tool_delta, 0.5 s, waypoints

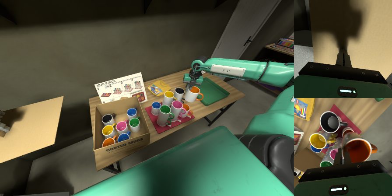R 299 493 519, 0 100 1, 96 1 -27, 6. L -663 439 195, 0 100 -1, 92 0 40, 2. Base. Head -22 48. Camera 797, 0 75 67, 100 0 0

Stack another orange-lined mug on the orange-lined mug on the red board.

R498499566500500500494 L500499500500500501498 B500500500 E501500
